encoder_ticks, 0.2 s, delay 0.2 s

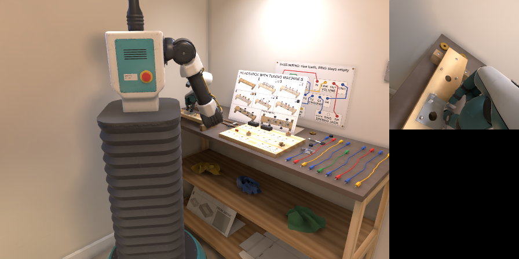R joints 5 23 122 42 -89 -15, 424 -236 69, -4 5 -100, 83 56 0, 4, tips 15 33 124, 16 59 125, 6 45 63, -10 43 56, -22 42 51. Torso joints 394. Base. Camera -1122 -130 510, 94 -8 -35, -9 -100 -2
2106,2308,3432,2527,1039,1881,4,15,33,124,16,59,125,6,45,63,-10,43,56,-22,42,51,394,0,0,2048

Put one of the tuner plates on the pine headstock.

2106,2309,3432,2527,1038,1881,10,15,30,124,15,64,125,6,45,65,-10,42,56,-22,41,51,394,0,0,2048
